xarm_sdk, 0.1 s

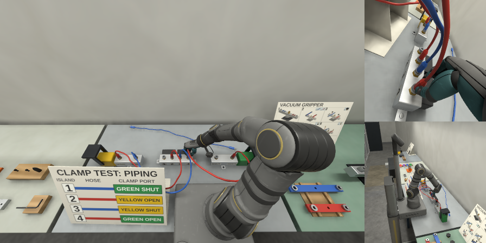R 319 122 85, -19 9 -98, 33 94 2, 1, tips 13 30 103, 14 49 105, 5 38 53. Base. Camera 16 158 700, 66 0 -75, -1 -100 0
arm.set_servo_cartesian([318.9, 121.7, 84.9, 178.9, -12.0, 160.6])
arm.set_gripper_position(12)
arm.move_thumb(13.3, 29.6, 103.4)
arm.move_index(13.9, 49.0, 104.9)
arm.move_middle(5.4, 37.6, 52.6)
base.move(0.0, 0.0, 0.0)

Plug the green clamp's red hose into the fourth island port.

arm.set_servo_cartesian([318.1, 121.2, 84.8, 179.2, -12.0, 160.6])
arm.set_gripper_position(3)
arm.move_thumb(14.8, 47.1, 96.4)
arm.move_index(16.9, 29.6, 96.4)
arm.move_middle(5.3, 37.2, 53.1)
